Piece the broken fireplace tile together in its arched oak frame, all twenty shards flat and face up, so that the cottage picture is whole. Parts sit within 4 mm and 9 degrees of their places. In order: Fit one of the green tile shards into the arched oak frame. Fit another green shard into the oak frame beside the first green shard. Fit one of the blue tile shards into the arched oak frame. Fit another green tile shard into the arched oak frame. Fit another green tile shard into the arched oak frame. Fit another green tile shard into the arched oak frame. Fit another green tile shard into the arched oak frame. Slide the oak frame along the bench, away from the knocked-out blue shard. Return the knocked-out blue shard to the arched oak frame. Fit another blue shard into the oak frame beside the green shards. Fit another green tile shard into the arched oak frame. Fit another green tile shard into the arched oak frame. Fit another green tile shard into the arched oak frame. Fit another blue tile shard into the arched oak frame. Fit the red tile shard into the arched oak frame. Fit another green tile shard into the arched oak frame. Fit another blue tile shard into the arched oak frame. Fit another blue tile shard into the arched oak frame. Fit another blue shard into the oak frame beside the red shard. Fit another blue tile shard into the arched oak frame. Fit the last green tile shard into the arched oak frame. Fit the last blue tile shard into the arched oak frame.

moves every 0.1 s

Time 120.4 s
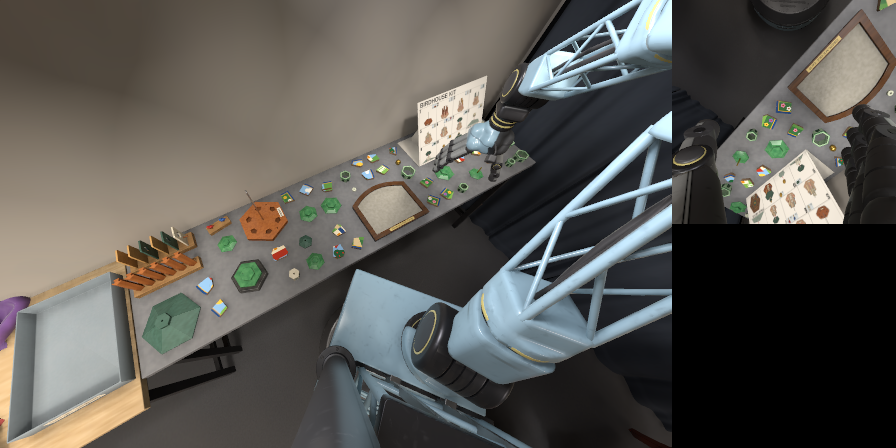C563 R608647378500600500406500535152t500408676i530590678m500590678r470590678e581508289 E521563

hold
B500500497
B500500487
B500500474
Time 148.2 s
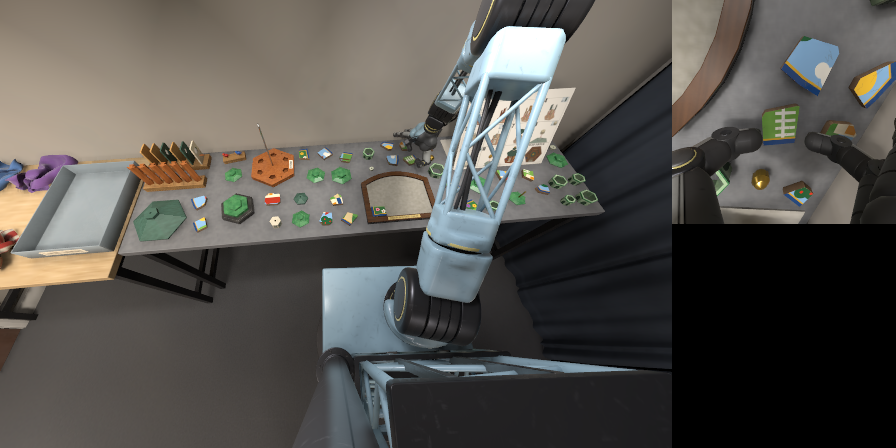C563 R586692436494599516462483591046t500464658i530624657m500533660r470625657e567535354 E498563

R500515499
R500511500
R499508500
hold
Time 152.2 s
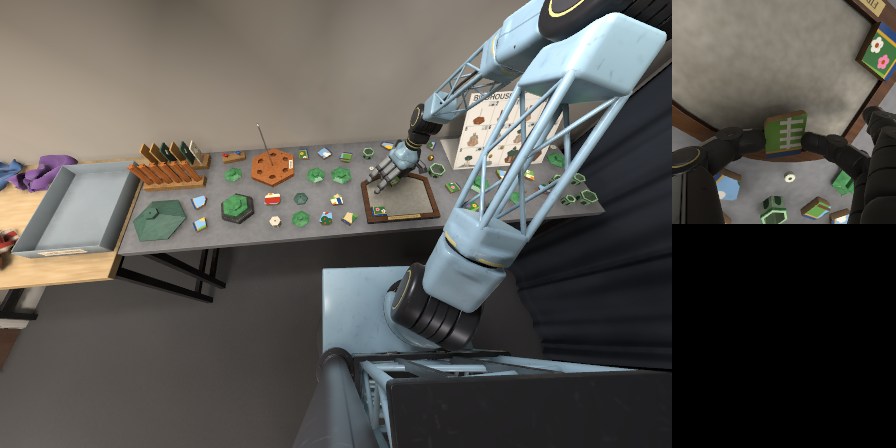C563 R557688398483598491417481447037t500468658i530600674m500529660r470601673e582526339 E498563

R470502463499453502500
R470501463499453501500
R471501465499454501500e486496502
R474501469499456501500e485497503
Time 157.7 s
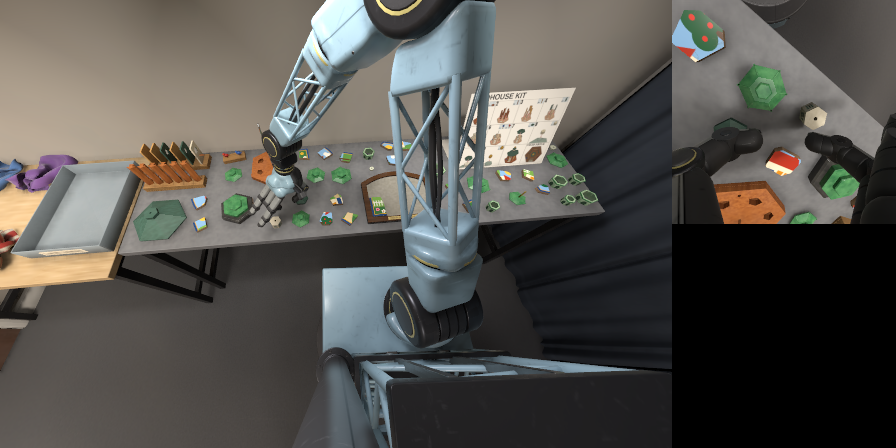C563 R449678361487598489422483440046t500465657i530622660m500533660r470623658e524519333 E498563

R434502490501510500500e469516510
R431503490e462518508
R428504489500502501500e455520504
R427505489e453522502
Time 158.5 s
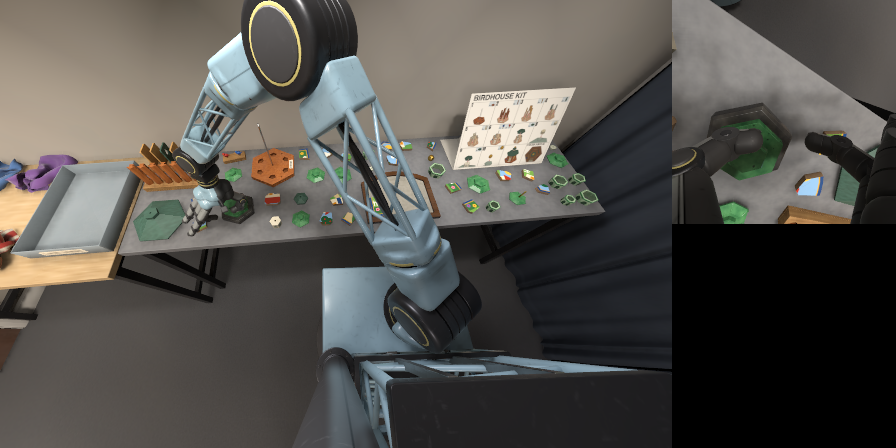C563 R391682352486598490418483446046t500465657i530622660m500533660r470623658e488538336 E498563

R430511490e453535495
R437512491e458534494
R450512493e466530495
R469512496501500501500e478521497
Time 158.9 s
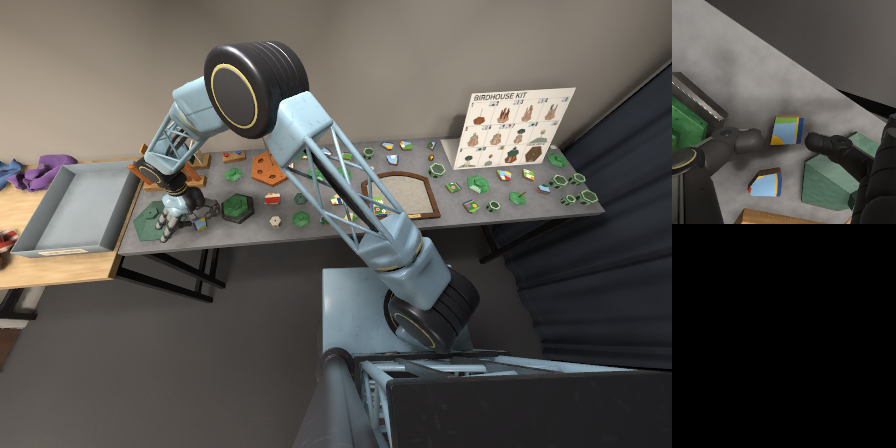C563 R367687348486599490418483446046t500465657i530622660m500533660r470623658e471552334 E498563

R485510498e488513499
R496505500
R500502500
hold
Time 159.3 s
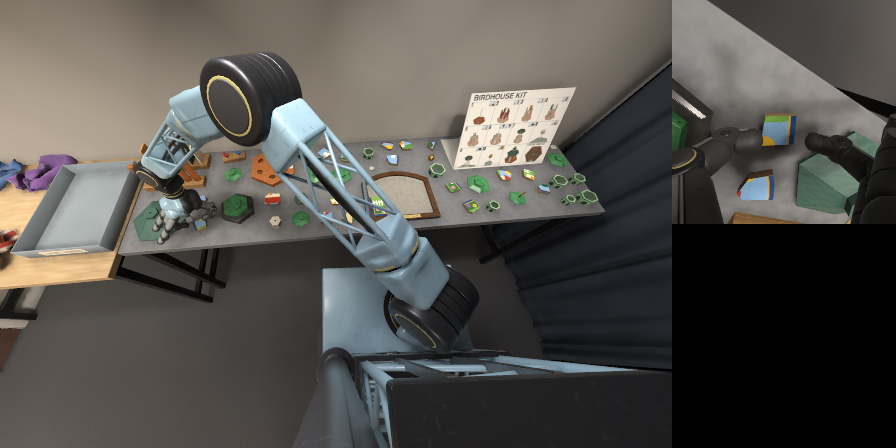C563 R364689348486598490418483446046t500465657i530622660m500533660r470623658e467556333 E498563

hold
R499506500
R499513500
R499517500
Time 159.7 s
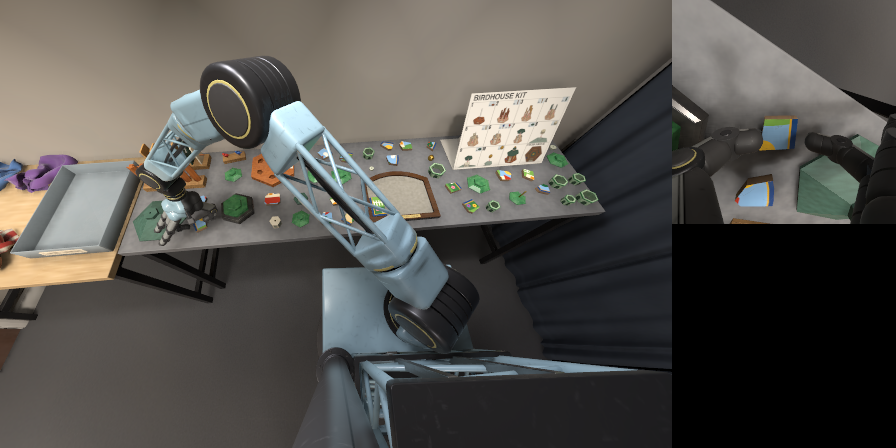C563 R364693348486598490418483446046t500465657i530622660m500533660r470623658e466557334 E498563

R500515500
R501510500
R501508500
hold
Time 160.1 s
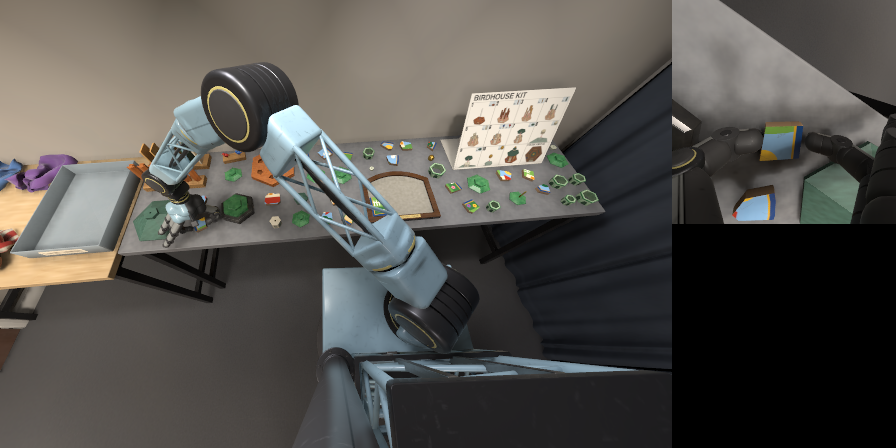C563 R364697348486598490418483446045t500465657i530622660m500533660r470623658e465560335 E498563

hold
Rt500503501i500503497m500499500
Rt500507501m500495500
Rt500510501m500492500
Rt500510500m500489500
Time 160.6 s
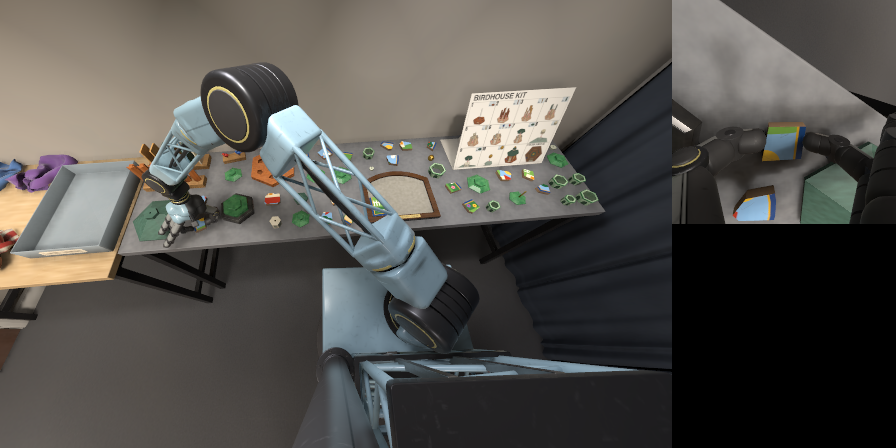C563 R364697348486598490418483446039t500469658i530621660m500531660r470623658e465560335 E498563

Rt500500499i500503497m500498499r500501499
Rt500501498i500500499m500495497r500498502
Ri500496503r500494505
R500498500t500503499i500495504m500494498r500492506
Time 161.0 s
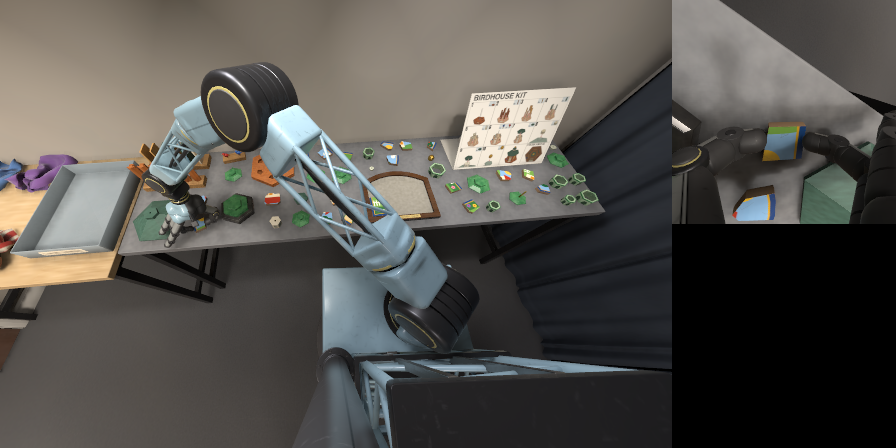C563 R364697348486598490418483446038t500469658i530616664m500530660r470620661e465560335 E498563

R500495500i500497503r500493506
R500492500
R500489500i500499500m500496499r500499500
R500486500i500497502
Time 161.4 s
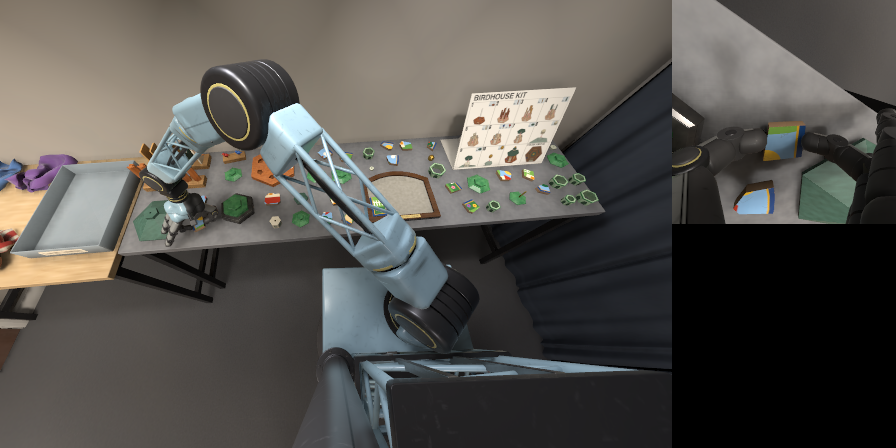C563 R364694348485598490418483446037t500469658i530612667m500530660r470612667e466558334 E498563

R500486500i500495503r500497502
R501490500i500494504m500495498r500494504
hold
R500499500t500503498i500496502r500496502
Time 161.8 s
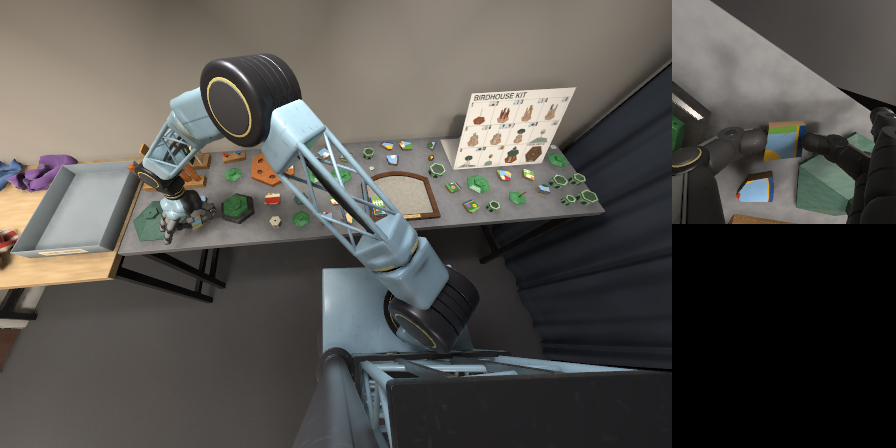C563 R364690348486598490418483446037t500469658i530606671m500530660r470607671e467556334 E498563

hold
Ri500498501r500498501
R500497500i500497501r500496502
R500494500
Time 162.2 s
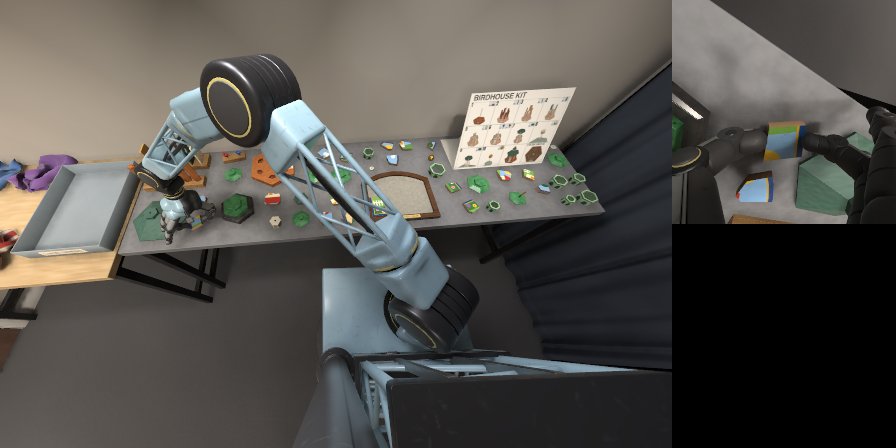C563 R364690348486598490418483446037t500469658i530603673m500530660r470603672e467556334 E498563

R501490500
R502488500
R504488500
R510488502500501500500
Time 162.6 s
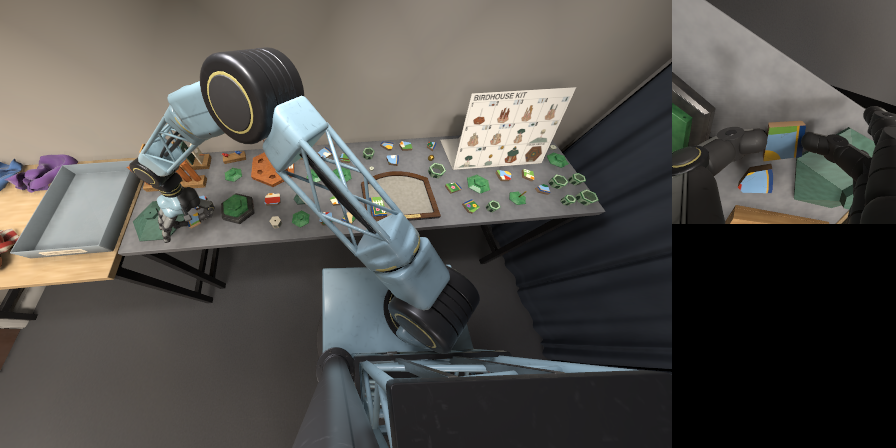C563 R365686348485598490418483446037t500469658i530601673m500530660r470601673e469554333 E498563

R524488506500503500500
R540488509500504500500
R555489511499504500500
R564490513499505500500
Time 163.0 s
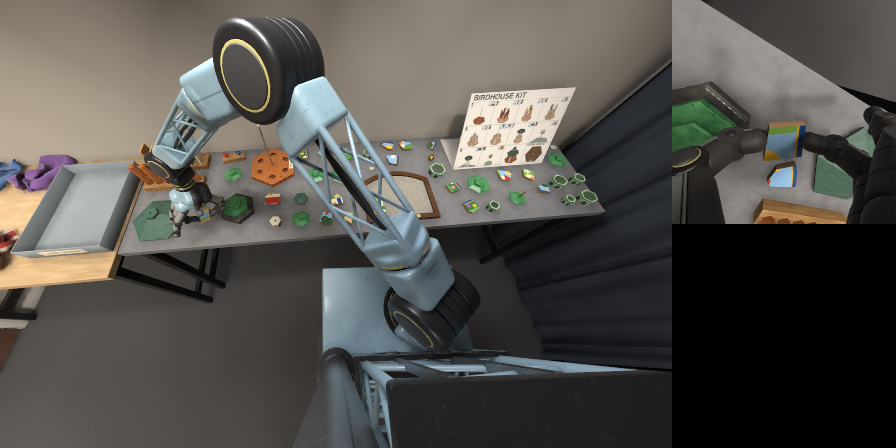C563 R379681351485598491416482449037t500469658i530601673m500530660r470601673e479544334 E498563

R568491515499505500500
R568491514499505500500
R568492514499505500500
R568493514499505500500
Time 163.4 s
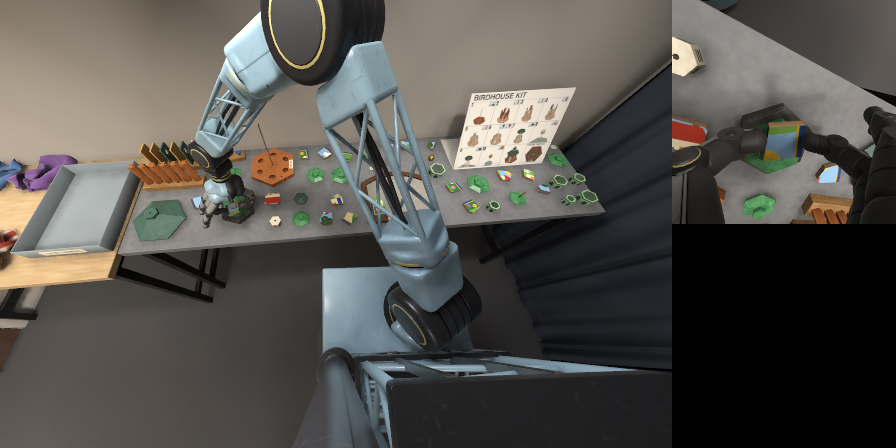C563 R407678357483598492412481456037t500469658i530601673m500530660r470601673e498531335 E498563

R568495514499505500500
R568496514499505499500
R568496514499505499500
R567497515499505500500
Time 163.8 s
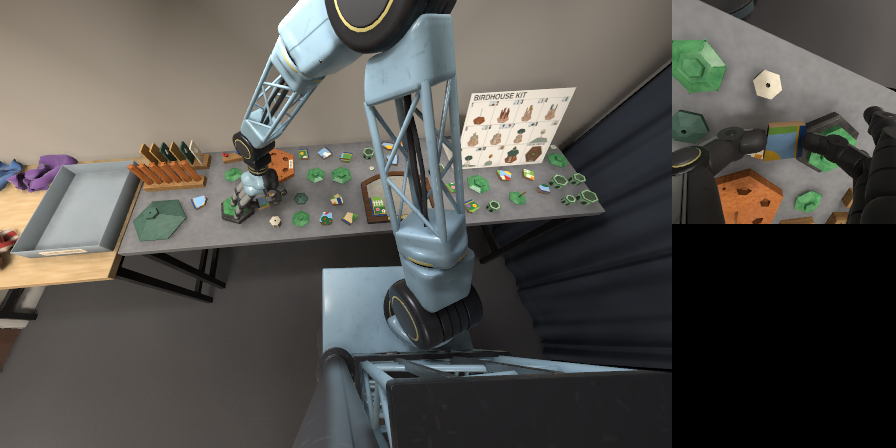C563 R434676363482598492409480463037t500469658i530601673m500530660r470601673e517522334 E498563

R568499515499505500500
R567500514500505500500
R568502514500505500500e537489494
R567502514499505500500
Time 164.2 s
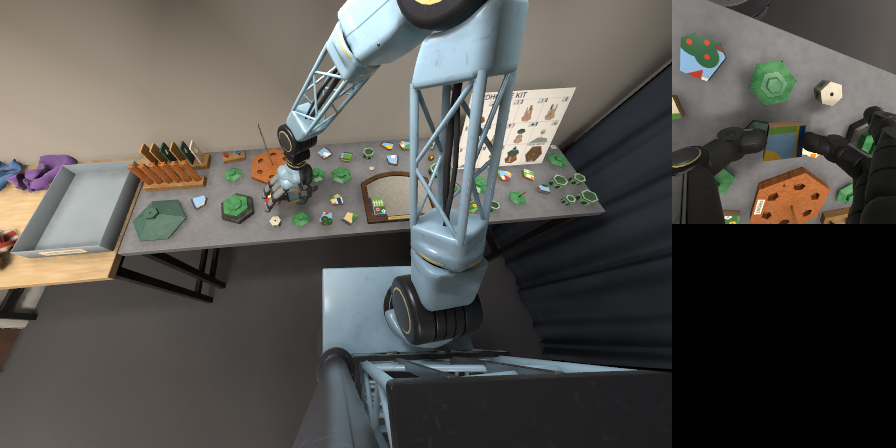C563 R462676369480598494407479469037t500469658i530601673m500530660r470601673e534517333 E498563

R568504514499505499500
R568505514499505499500
R567506514500505500500
R567507514500505500500
